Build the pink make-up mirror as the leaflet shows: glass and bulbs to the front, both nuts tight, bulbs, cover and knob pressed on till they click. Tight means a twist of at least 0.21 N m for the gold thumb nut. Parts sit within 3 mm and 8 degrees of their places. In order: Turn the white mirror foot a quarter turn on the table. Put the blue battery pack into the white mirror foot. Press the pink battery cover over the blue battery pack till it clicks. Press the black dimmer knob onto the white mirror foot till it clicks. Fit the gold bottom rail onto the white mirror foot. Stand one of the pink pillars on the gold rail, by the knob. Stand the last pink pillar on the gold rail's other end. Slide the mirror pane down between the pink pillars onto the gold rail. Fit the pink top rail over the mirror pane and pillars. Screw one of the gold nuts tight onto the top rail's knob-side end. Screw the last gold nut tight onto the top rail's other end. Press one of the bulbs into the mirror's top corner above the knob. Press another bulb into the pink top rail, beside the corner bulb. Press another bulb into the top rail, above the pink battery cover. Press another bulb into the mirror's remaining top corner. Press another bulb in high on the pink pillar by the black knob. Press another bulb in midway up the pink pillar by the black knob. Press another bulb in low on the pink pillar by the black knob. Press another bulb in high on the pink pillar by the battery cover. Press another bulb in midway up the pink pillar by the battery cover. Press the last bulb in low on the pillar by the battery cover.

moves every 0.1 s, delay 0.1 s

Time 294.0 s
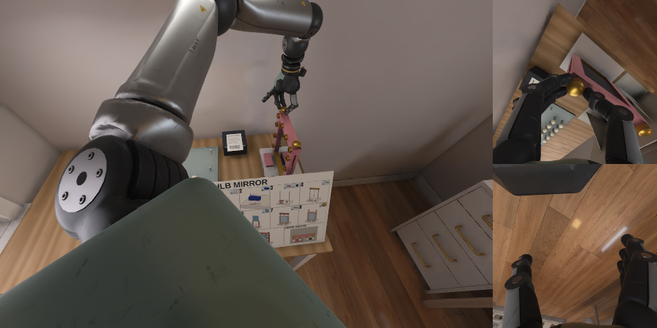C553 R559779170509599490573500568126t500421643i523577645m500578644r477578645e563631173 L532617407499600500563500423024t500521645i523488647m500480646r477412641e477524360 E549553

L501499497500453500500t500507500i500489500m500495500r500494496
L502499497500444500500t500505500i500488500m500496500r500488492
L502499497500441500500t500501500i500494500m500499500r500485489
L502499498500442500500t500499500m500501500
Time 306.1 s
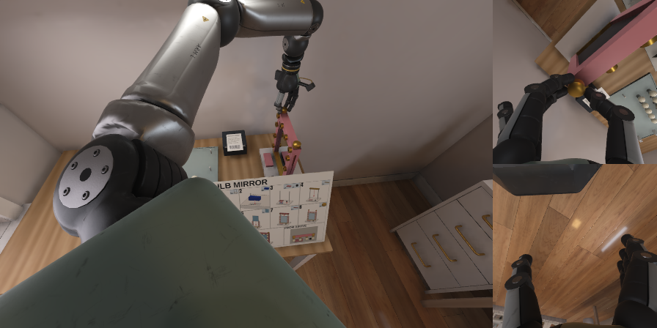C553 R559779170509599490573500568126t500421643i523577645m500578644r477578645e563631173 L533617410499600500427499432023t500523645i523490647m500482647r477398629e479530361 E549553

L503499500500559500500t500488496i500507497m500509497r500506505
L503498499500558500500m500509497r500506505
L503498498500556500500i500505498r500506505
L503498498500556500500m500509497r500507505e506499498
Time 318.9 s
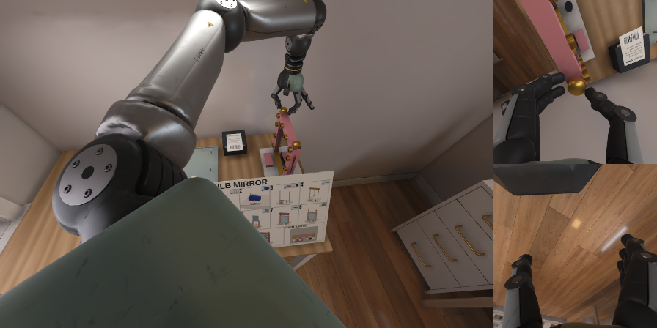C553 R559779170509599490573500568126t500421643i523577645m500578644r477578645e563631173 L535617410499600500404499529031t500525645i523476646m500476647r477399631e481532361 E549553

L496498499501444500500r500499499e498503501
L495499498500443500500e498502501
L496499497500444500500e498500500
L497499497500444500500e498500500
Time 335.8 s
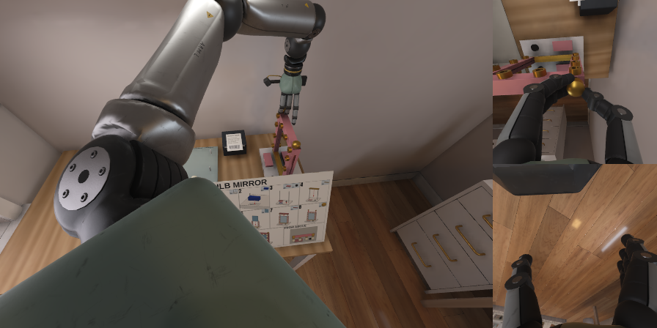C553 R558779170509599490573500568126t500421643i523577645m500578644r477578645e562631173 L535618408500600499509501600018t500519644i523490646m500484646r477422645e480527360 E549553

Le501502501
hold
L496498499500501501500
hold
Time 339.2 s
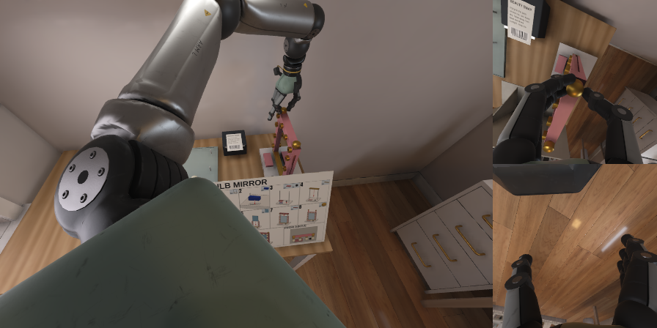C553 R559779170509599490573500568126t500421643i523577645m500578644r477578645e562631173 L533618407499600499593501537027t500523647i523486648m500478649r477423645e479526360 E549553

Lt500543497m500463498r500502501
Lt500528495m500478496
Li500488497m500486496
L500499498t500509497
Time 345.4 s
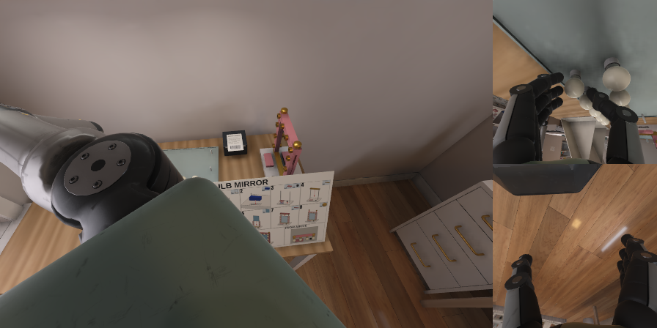C553 R560779170509599490573500568126t500421643i523577645m500578644r477578645e563632173 L384679349540588475547504588034t500527645i523475647m500475647r477474647e381561318 E549553

Lt500495500i500505500m500505500r500505500
Lt500495500i500505500m500505500r500505500
Lt500495500i500505500m500501500r500505500
Lt500501500i500505500m500500499r500505500
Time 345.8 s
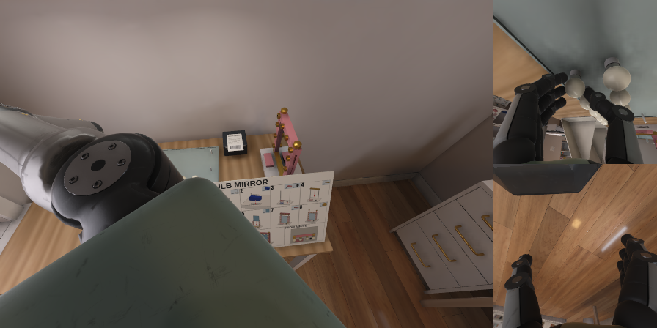C553 R560779170509599490573500568126t500421643i523577645m500578644r477578645e563632174 L384679349540588475547504588026t500522645i523480647m500479647r477480647e381561318 E549553

Li500505500r500505500
Li500501500m500501500r500505500
Lm500500501r500505500
Lr500505500
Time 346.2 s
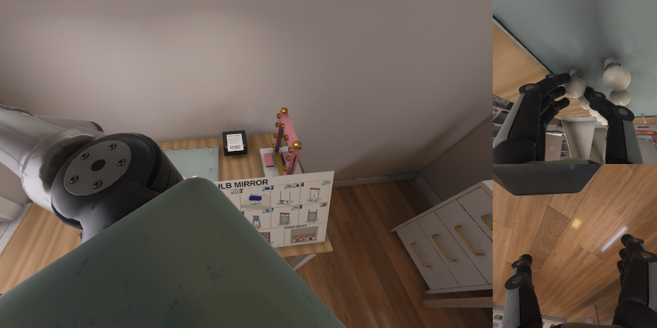C553 R560779170509599490573500568126t500421643i523577645m500578644r477578645e563632174 L384679349539588475547504588027t500523645i523484647m500478646r477486647e381561318 E549553

Lr500505500
Lr500505500
Lm500500499r500505500
Lt500497499i500502499m500503499r500501499
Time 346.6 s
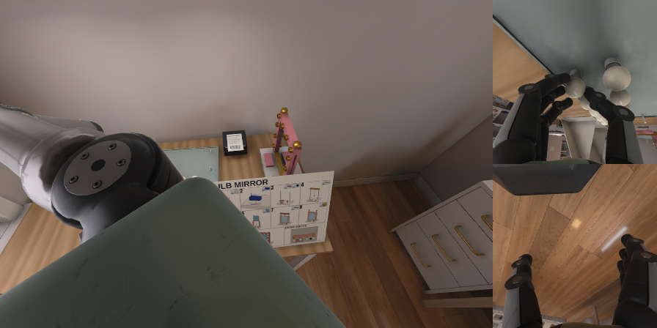C553 R560779170509599490573500568126t500421643i523577645m500578644r477578645e563632174 L384679349539588475547504588028t500523645i523484647m500478647r477491647e381561318 E549553

Lt500490497i500506498m500507498r500503498
Lt500484494i500509497m500510497r500505497
Lt500484494i500509497m500510497r500506497
L501498499t500489497i500508498m500509498r500503499
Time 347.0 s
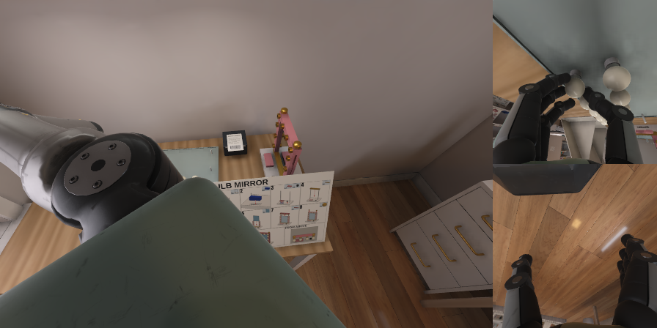C553 R560779170509599490573500568126t500421643i523577645m500578644r477578645e563632174 L384679349539588475547504588023t500520644i523485646m500479647r477496645e381561318 E549553

L501488499t500491497
L501477499r500499500
L501473499r500499500e494486490
L500476498t500490496i500508497m500509497
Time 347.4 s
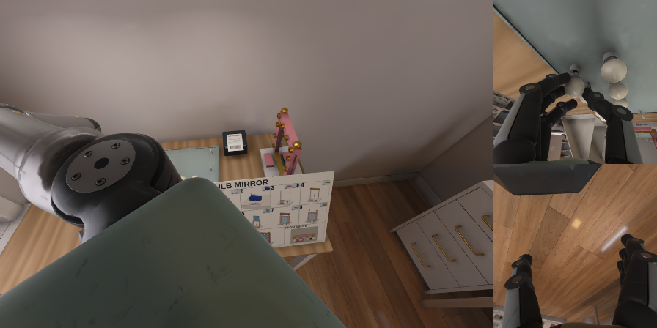C553 R560779170509599490573500568126t500421643i523577645m500578644r477578645e563632173 L384674349539588475547504588023t500520644i523485647m500479647r477498644e380558316 E549553

L500485499t500488496i500509497m500510497r500501500
Lt500489496r500501500
L501499500t500491497i500508497m500509497r500500501
hold
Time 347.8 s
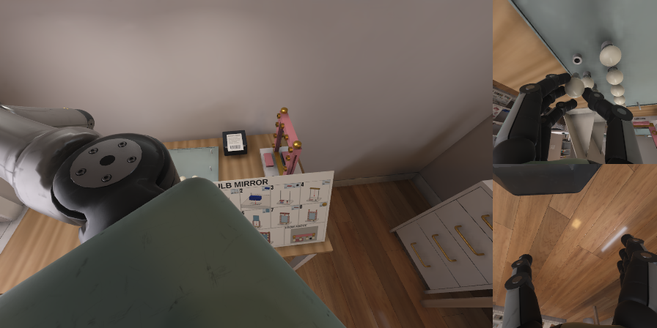C553 R560779171509599490573500568126t500421643i523577645m500578644r477578645e563631174 L384668349539588475547504588023t500520644i523485647m500479647r477498644e379554314 E549553

L501497499r500499500
L505488500501502501500
L510477501502505502500
L523467502504509503500
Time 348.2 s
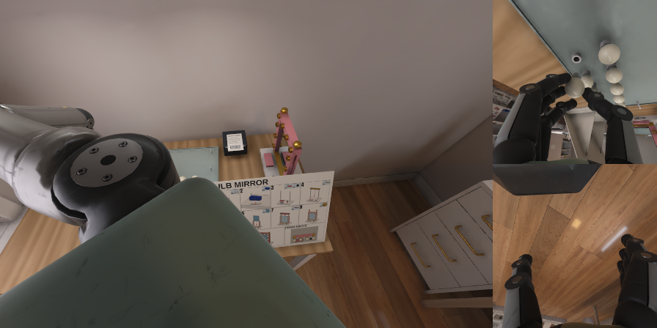C553 R560779170509599490573500568126t500421643i523577645m500578644r477578645e563631173 L385666349539589475548504587023t500520644i523485647m500479647r477498644e378552313 E549553

L537461503507513503500e492480475
L549463503510516502500t500490496r500501500e493486474
L556468504511518501500t500488496i500509497m500510497e495491481
L559474504512518499500t500486495m500511496r500502499e499496490
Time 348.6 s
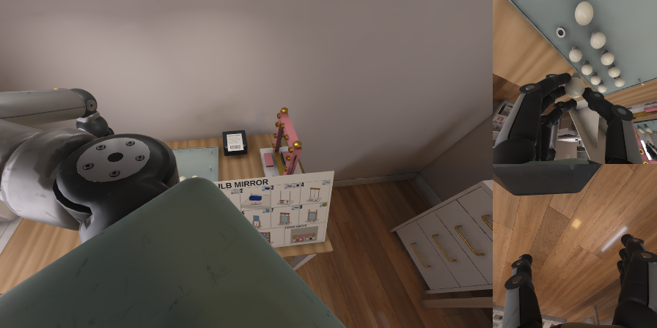C553 R560779170509599490573500568126t500421643i523577645m500578644r477578645e563632173 L399651350530593478564497577023t500520644i523485647m500479647r477498644e375544303 E549553

L562477505513519497500t500488496m500510497e499498494
L562480504513520496500t500490496i500508497m500509497r500501500e500504499
L563482504512521495500r500499500e500506507
L563484504512521493500t500491497r500499501e503507513
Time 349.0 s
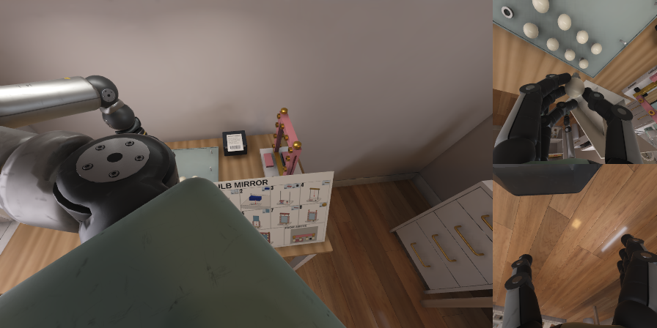C553 R560779171509599490573500568126t500421643i523577645m500578644r477578645e563632173 L425641352528595488583483553022t500520644i523485647m500479647r477499643e374543300 E549553

L563486504512522492500i500507497e503509517
L563487504512523490500e505512520
L562488504512523488500t500490496i500508497e506512521
L562489504511523485500t500488496m500510497r500501499
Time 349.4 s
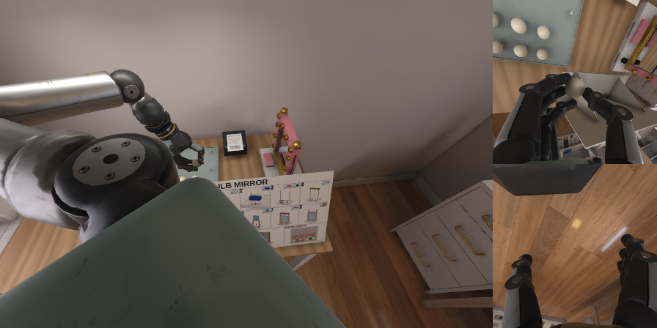C553 R559779171509599490573500568126t500421643i523577645m500578644r477578645e563632173 L452635354536593494592466519023t500520644i523485646m500480647r477498644e376547308 E549553

L562490505510523482500t500486495i500509497r500502499
L561491505510523479500i500510497m500511497
L561492505510523476500t500485494i500511496m500512496r500502499e513513524
L560493506510521472500
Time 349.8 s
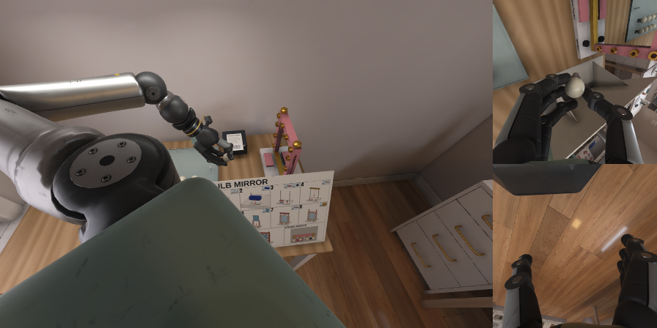C553 R560778171509599490573500568126t500421643i523577645m500578644r477578645e563631173 L480630355557582491580443481022t500520644i523485647m500479647r477499644e381551319 E549553

L558494507509518468500
L550495505507514468500
L542496505506510470500
L530497503504506475500e523500529
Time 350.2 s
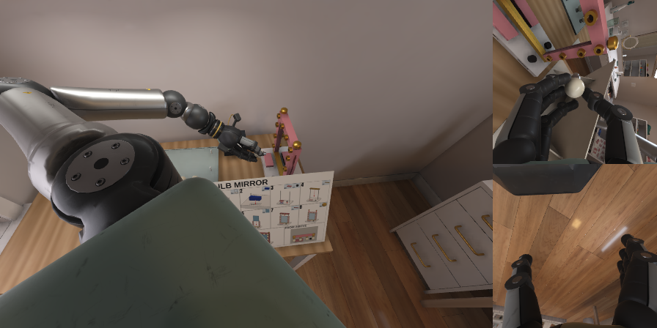C553 R559779170509599490573500568126t500421643i523577645m500578644r477578645e563632173 L506627357583552479539420455022t500519644i523485647m500479647r477501643e389556331 E549553

L519499501503503482500e521496525
L509500499502501489500
hold
Lt500490497i500509497m500511497r500499501
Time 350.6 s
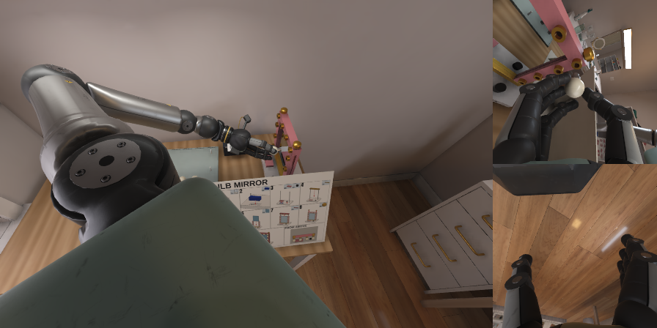C553 R559779170509599490573500568126t500421643i523577645m500578644r477578645e563631173 L516626358593528475512414450022t500519644i523485647m500479647r477501643e397555341 E549553

Lt500491497m500510497r500498501
hold
hold
hold
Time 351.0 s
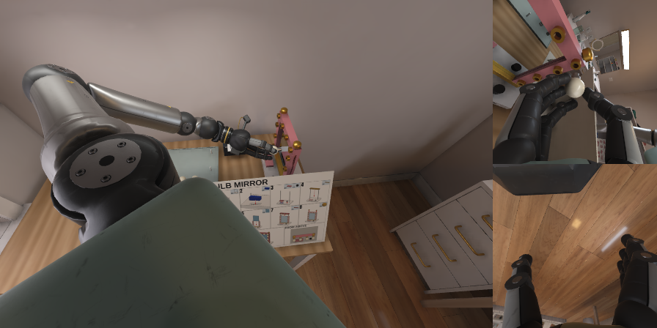C553 R559779170509599490573500568126t500421643i523577645m500578644r477578645e563632173 L516626358593527475512414450023t500520645i523485647m500480647r477499644e397555341 E549553

L499499499
hold
L499499498
hold
hold
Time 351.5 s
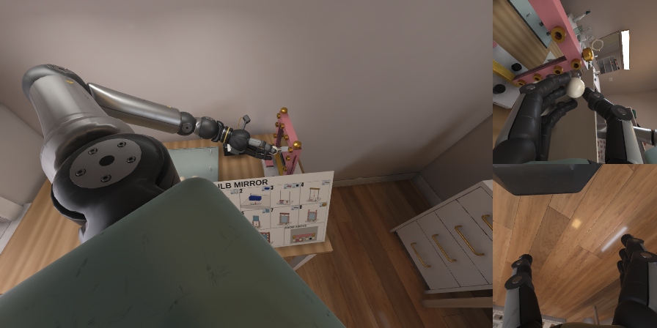C553 R559779170509599490573500568126t500421643i523577645m500578644r477578645e563632173 L516626358593527475512414450023t500520645i523485647m500480647r477499644e397555341 E549553

L508501499500501499500
L516503499500502499500
L517502500500502499500
L512501500
